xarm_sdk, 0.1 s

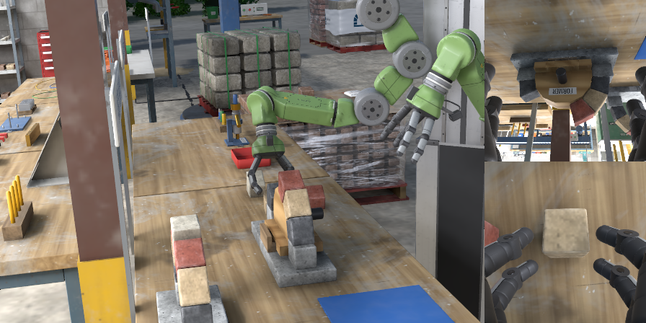R 307 -421 65, 33 27 -91, 63 -78 0, 58, tips 18 -37 146, 18 37 147, -18 37 146, -18 -37 146. L 401 -12 249, 31 -43 -85, 81 59 0, 126, tips 19 74 147, 18 -74 147, -18 -75 147, -18 74 147. Base. Camera 1828 535 652, -79 -55 -27, -55 83 -6
right.set_servo_cartesian([307.4, -421.3, 64.5, -179.9, -25.1, 38.9])
right.set_gripper_position(392)
right.move_thumb(18.4, -37.1, 146.3)
right.move_index(18.4, 37.0, 146.5)
right.move_middle(-18.4, 37.0, 146.5)
right.move_ring(-18.4, -37.0, 146.4)
left.set_servo_cartesian([400.5, -12.1, 249.0, 179.9, 31.9, 126.0])
left.set_gripper_position(850)
left.move_thumb(18.7, 74.3, 146.5)
left.move_index(18.4, -74.2, 146.9)
left.move_middle(-18.4, -74.6, 146.9)
left.move_ring(-18.4, 74.0, 146.9)
base.move(0.0, 0.0, 0.0)

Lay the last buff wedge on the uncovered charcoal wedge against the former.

right.set_servo_cartesian([317.2, -415.3, 41.8, -180.1, -25.1, 38.9])
right.set_gripper_position(394)
right.move_thumb(18.4, -37.3, 146.3)
right.move_index(18.4, 36.8, 146.6)
right.move_middle(-18.4, 37.6, 146.5)
right.move_ring(-18.4, -37.3, 146.5)
left.set_servo_cartesian([400.9, -12.4, 248.9, 179.9, 31.9, 126.1])
left.move_thumb(18.7, 75.2, 146.6)
left.move_index(18.4, -73.8, 147.1)
left.move_middle(-18.4, -74.5, 146.9)
left.move_ring(-18.4, 73.6, 147.0)
base.move(0.1, 0.0, 0.0)
